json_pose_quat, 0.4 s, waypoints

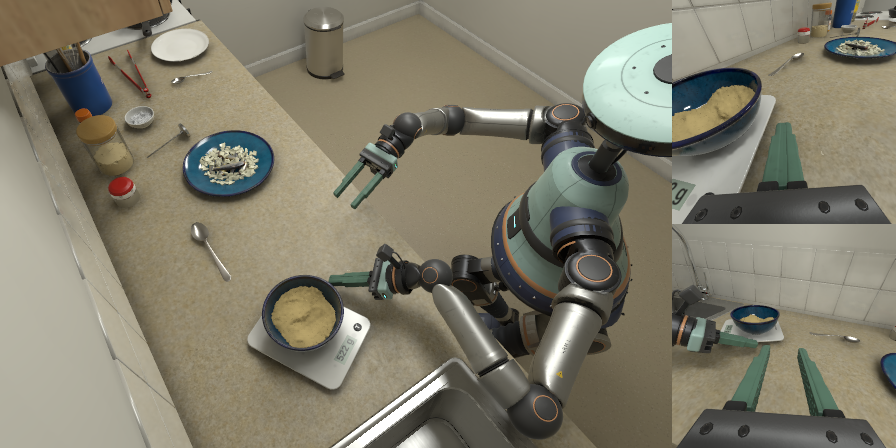R 562 119 131, 48 83 -27, 86 -50 -1, 40. L 558 283 37, 89 -4 -46, -5 -100 0, 0. Camera 463 752 908, 11 -58 -81, -98 -19 0
{"right": {"position": [0.562, 0.119, 0.131], "rotation": [0.303, -0.692, -0.395, -0.523], "gripper": 0.040}, "left": {"position": [0.558, 0.283, 0.037], "rotation": [0.011, 0.853, -0.022, 0.521], "gripper": 0.000}}

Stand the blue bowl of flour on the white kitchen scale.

{"left": {"position": [0.562, 0.306, 0.018], "rotation": [0.009, 0.853, -0.018, 0.521]}}
